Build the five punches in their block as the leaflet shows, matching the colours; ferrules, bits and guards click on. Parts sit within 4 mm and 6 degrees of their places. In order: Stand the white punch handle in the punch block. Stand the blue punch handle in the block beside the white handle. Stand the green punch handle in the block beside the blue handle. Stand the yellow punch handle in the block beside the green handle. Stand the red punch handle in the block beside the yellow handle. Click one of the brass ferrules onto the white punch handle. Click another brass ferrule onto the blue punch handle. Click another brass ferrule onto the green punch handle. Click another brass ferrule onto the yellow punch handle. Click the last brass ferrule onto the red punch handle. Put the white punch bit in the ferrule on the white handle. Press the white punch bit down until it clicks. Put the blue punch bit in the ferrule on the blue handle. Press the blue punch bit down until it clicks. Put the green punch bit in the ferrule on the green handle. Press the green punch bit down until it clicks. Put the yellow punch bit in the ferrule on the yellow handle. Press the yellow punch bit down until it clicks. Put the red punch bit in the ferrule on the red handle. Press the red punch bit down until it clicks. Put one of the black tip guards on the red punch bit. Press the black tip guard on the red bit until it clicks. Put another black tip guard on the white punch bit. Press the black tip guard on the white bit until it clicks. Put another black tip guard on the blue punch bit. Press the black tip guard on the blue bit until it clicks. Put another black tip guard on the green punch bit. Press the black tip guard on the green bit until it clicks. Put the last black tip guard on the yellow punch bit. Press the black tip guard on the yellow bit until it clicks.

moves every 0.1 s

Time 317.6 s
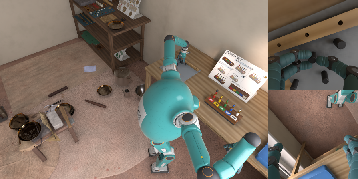C549 R646766352501600501493499600126t500425646i512574647m488574647e584714310 L629822630499600505525506403007t500514630i512489631m488491631e579725587

Lt500494497i500505498m500502498
L500499500
L500496500m500503499
L500492500
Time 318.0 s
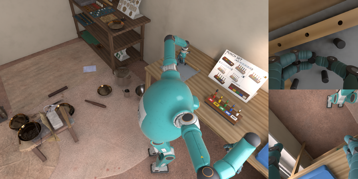C549 R646766352501600501493499600126t500425646i512574647m488574647e584714310 L629821630499600505525506403004t500512629i512490630m488491630e579724587

L500487500t500496498i500505498m500503499
L500484500
L500483500500500501500
L500485500t500495498m500503499
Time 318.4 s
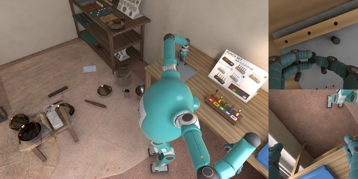C549 R646766352501600501493499600126t500425646i512574647m488574647e584714310 L629815630498600506525506403004t500512629i512490631m488492630e578721586

L500491500
Li500506497m500504498
Lt500495497
hold
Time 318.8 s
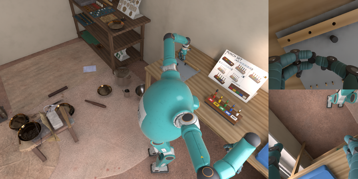C549 R646766352501600501493499600126t500425646i512574647m488574647e584714310 L629813630498600506525506403004t500512629i512490631m488492630e577720586

L500499499
L501490497
L503480493
L508474482500501500500
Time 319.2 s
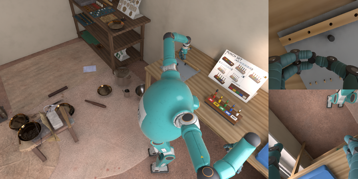C549 R646766352500600501493499600126t500425646i512574647m488574647e584714310 L629809629498600506525506403004t500512629i512490631m488492630e576717585

L514472471500502500500
L518477462500504500500
L521483455500505499500
L523487452500505499500
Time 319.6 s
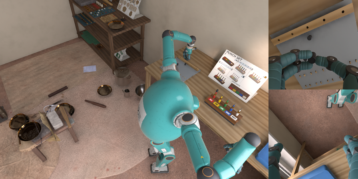C549 R646766352500600501493499600126t500425646i512574647m488574647e584714310 L637798613499600506520506402004t500512629i512490631m488492630e573711583

L523488451500505500500
L523489452499505500500
L523488452499505500500
L522488451499505500500
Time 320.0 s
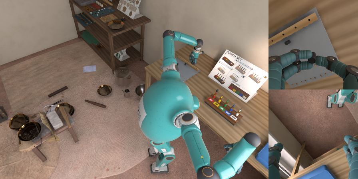C549 R646766352500600501493499600126t500425646i512574647m488574647e584714310 L645793594500600507513507401004t500512629i512490631m488492630e575712584

L522488452500505499500
L523489452500505499500
L523489452499505500500
L523488452499505500500e530517501
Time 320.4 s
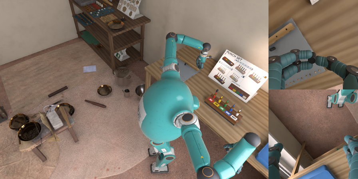C549 R646766352500600501493499600126t500425646i512574647m488574647e584714310 L656787569501600507504507400004t500512629i512490631m488492630e584719585

L523488452500505500500e535517498
L523488451500505500500
L522489451499505500500
L523488452499505499500
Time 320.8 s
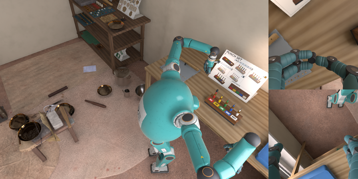C549 R646766352500600501493499600126t500425646i512574647m488574647e584714310 L666781548502600506496506400004t500512629i512490631m488492630e600727583

L523489452500505499500
L522489451500505500500
L523490451500505500500
L523492451500505499500e542503472
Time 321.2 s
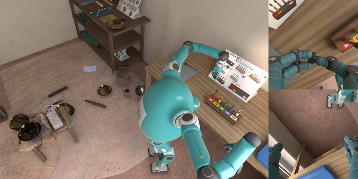C549 R646766352501600501493499600126t500425646i512574647m488574647e584714310 L675777529503600506490507401004t500512629i512490631m488492630e620732573

L523495451499505499500e538494470
L523497451499505499500e536494467
L523500451500505499500
L524500450500505499500
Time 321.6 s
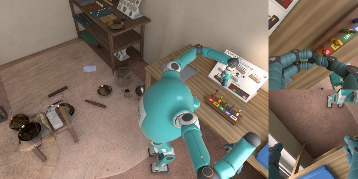C549 R646766352501600501493499600126t500425646i512574647m488574647e584714310 L686775504505600506481507402004t500512629i512490631m488492630e637731558

L523501450500505500500
L523500451500505499500t500494497i500507496m500504498
L523500451500505499500
L523500451499505499500
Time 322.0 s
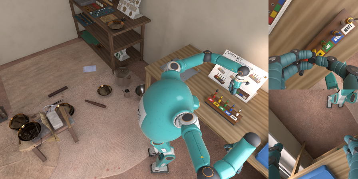C549 R646766352500600501493499600126t500425646i512574647m488574647e584714310 L696775482505600506474507404003t500512629i512490631m488492630e649731538

L523500451499505499500
L523500451500505499500
L522502452500505498500
L517510464500504498500
